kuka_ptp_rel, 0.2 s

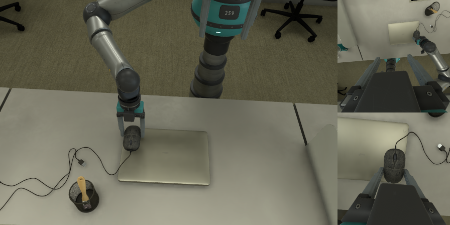R joints 35 65 -52 105 62 -74 36, 390 -306 77, 17 1 -98, -1 -100 -1, 59. L joints 143 -12 -127 44 -23 102 -135, 393 -79 520, 0 0 -100, 0 -100 0, 80. Torso joints 263. Camera 880 -196 880, -59 1 -81, -3 100 4

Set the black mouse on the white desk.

R: PTP_REL {A1 -4.60, A2 8.07, A3 1.13, A4 0.64, A5 4.38, A6 6.57, A7 -4.49}
R: GRIP(55.2)
L: PTP_REL {A1 0.06, A2 0.00, A3 0.03, A4 0.08, A5 0.02, A6 -0.03, A7 0.05}
